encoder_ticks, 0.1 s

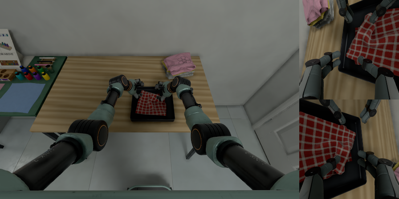R joints 37 -8 43 21 -54 -10, 690 -55 882, 42 43 -80, 89 -3 45, 42, tips 0 -30 146, 12 29 147, -12 29 147. L joints 39 -9 39 20 -49 -8, 709 58 887, 47 -40 -79, -87 -6 -49, 42, tips 0 30 145, 12 -29 147, -12 -29 147. Torso joints 841. Base. Head 0 54. Camera 128 0 1592, 58 0 -81, 0 -100 0
2468,1953,2536,2290,1439,1939,42,0,-30,146,12,29,147,-12,29,147,2495,1951,2494,2276,1493,1952,42,0,30,145,12,-29,147,-12,-29,147,841,0,0,2048,2047,2666

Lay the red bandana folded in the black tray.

2463,1962,2571,2308,1401,1940,41,0,-30,146,12,28,147,-12,28,147,2496,1962,2517,2301,1451,1943,40,0,29,146,12,-28,146,-12,-28,147,841,0,0,2048,2047,2665
